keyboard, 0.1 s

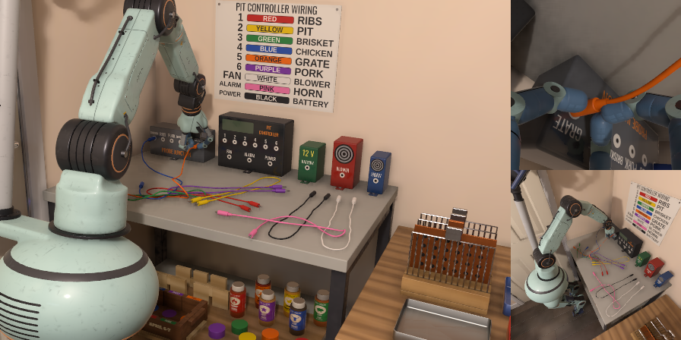R -183 471 1724, 1 90 44, -100 -1 3, 9, tips 0 -16 137, 8 9 130, -4 8 131. Base. Camera 529, 1 30 95, 100 -4 0

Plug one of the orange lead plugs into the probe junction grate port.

> a1 s2 z16 thumb 0 -3 0 index 3 2 1 middle -3 1 1
